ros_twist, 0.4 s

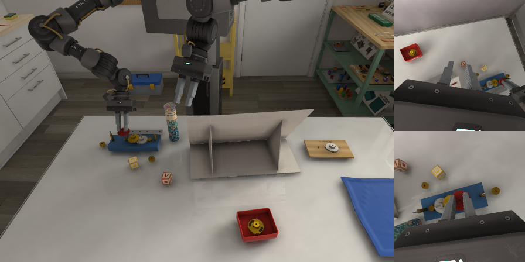R 447 -197 103, 51 9 -86, 16 -99 0, 18. L 541 124 344, 56 -16 -81, -28 -96 0, 29. Base. Camera 1126 356 758, -72 -24 -65, -27 96 -5

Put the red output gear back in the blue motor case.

right_twist: {linear: {x: -0.002, y: 0.001, z: -0.021}, angular: {x: 0.00, y: 0.00, z: 0.00}}
right_gripper: {position: 0.014}
left_twist: {linear: {x: 0.000, y: 0.000, z: 0.000}, angular: {x: 0.00, y: 0.00, z: 0.00}}
left_gripper: {position: 0.029}
cmd_vel: {linear: {x: 0.000, y: 0.000}, angular: {z: 0.000}}
